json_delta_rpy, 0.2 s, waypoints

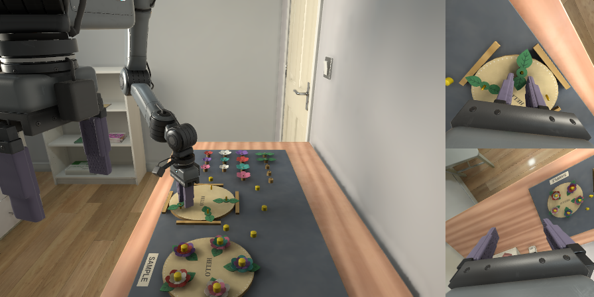R 326 -430 374, 0 0 -100, 0 100 0, 94. L 229 68 41, 0 0 -100, -79 61 0, 27. Base. Camera 580 -662 530, -28 89 -37, 96 29 -1

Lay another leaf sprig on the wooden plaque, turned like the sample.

{"right": {"position": {"x": -0.3, "y": 0.3, "z": -0.1}}, "left": {"position": {"x": 0.0, "y": 0.0, "z": -6.0}, "grip": 0.28}, "base": {"forward": -0.1, "left": 0.1, "turn_left": 0.0}}
